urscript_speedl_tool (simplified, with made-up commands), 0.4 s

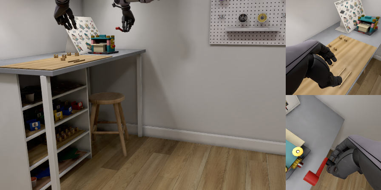R -128 29 2056, -16 93 -32, 41 36 84, 11, tips 16 33 124, 22 60 125, 5 59 125, -12 43 56, -28 40 50. L -371 1 1502, 33 91 26, 66 -3 -75, 42, tips 15 -19 125, 23 -76 126, 5 -76 125, -11 -40 66, -27 -38 59. Base. Camera 998, 0 24 97, 100 1 0

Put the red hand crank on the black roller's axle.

right: speedl(in_tool([0.000, 0.008, 0.021, 0.00, 0.00, 0.00]), a=5)
right: rq_move(255)
right: set_thumb([-0.003, 0.000, 0.000])
right: set_index([0.000, 0.000, 0.000])
right: set_middle([0.000, 0.000, 0.000])
right: set_ring([0.000, 0.000, 0.000])
right: set_little([0.000, 0.000, 0.000])
left: speedl(in_tool([0.000, 0.000, 0.000, 0.00, 0.00, 0.00]), a=5)
left: rq_move(143)
left: set_thumb([0.000, 0.000, 0.000])
left: set_index([0.000, 0.000, 0.000])
left: set_middle([0.000, 0.000, 0.000])
left: set_ring([0.000, 0.000, 0.000])
left: set_little([0.000, 0.000, 0.000])
set_base([0.000, 0.000, 0.000])
